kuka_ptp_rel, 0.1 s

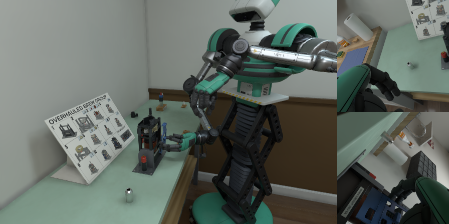R joints 43 4 -101 67 -48 -89 25, 497 -5 112, 71 -70 8, 71 71 1, 53, tips 15 13 125, 24 80 125, 6 81 125, -10 43 56, -22 42 51. L joints 68 70 -63 124 62 -71 44, 457 216 314, -1 -1 -100, -98 17 1, 20, tips 15 -30 124, 24 -64 125, 6 -64 126, -10 -41 66, -22 -39 60. Torso joints 411. Base. Camera 854 727 551, -43 -83 -35, -89 46 -2

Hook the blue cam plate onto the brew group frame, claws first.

R: PTP_REL {A1 0.02, A2 0.40, A3 -0.42, A4 -0.37, A5 -0.69, A6 0.31, A7 0.91}
R: GRIP(38.1)
L: GRIP(19.9)
